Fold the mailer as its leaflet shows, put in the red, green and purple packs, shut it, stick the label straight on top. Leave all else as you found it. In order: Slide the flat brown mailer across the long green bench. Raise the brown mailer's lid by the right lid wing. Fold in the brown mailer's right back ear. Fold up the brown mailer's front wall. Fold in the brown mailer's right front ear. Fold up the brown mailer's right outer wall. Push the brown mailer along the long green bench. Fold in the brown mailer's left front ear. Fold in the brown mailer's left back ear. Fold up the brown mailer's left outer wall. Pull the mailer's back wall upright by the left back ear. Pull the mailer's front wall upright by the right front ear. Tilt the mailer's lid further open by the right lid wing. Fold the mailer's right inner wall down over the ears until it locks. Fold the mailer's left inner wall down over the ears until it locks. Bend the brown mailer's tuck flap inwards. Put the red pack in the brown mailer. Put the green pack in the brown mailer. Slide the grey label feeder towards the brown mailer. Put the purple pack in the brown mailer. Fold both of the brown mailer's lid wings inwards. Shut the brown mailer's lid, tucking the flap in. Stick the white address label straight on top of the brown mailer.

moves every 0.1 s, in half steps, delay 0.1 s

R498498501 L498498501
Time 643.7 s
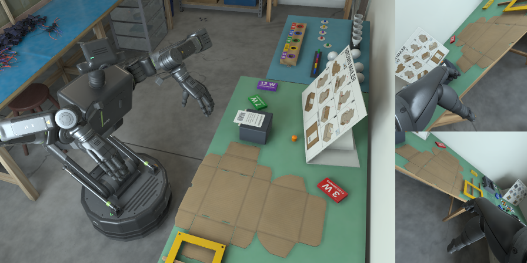C545 R411718427500600500583500444096t515488623i521606624m504606625r487607622l472604602e312673428 L481726501500600500417500556096t515512623i521394624m504394625r487393622l472396602e489698586

R497492503 L497492503
R495480504499500498500e497480505 L497480503499500498500e500502494
R495464504e493458511 L497462505e499496493
R495450504e494436515 L495450504e495484494
R497442505499500498500e497430515 L497442505e491474492
R498436504e497428515 L497438503499500498500e488468492
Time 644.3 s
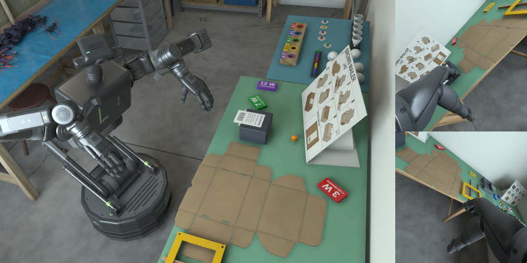C545 R410712427501600500583499444096t515488623i521606624m504606625r487607622l472604602e311667430 L481720501501600499417501556096t515512623i521394624m504394625r487393622l472396602e489696585

R498442501e499430514 L500442503e488468495
R500450500e500432513 L498450501e486466499
R498454501e501434510 L500452500e486464499
R500452503e501434510 L500452500e486462499
R498450501e501436510 L500452503e487462500
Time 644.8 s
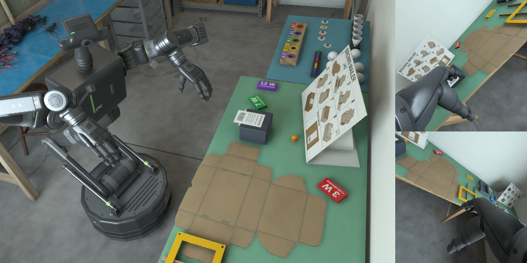C545 R410699428501600499583499444096t515488623i521606624m504606625r487607622l472604602e310651433 L481706501501600499417501556096t515512623i521394624m504394625r487393622l472396602e486688585

R500452500e502438509 L500454503e487464500
R500452500e502440509 L501454502500500500500e487464500
R501454502e502440509 L500454500e487464498
R500454503500500500500e502444506 L500454500e489466496
R501454502e502444506 L498454501501500502500e489468496
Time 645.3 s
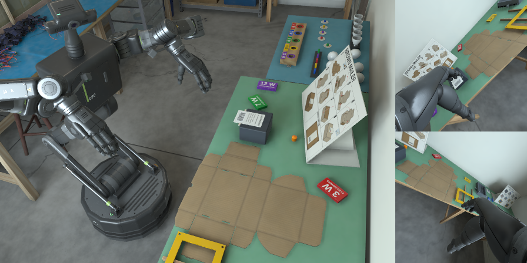C545 R410688428501600499583499444096t515488623i521606624m504606625r487607622l472604602e310636435 L481695501501600499417501556096t515512623i521394624m504394625r487393622l472396602e482679585

R500454500e504446505 L501456502e489468496
R500456500e504446505 L501456502e490472495
R500460500501500502500e504446502 L500462500e490476495
R501470502e506452500 L500472500e492486494
R501484502e507470499 L501486502e494502492
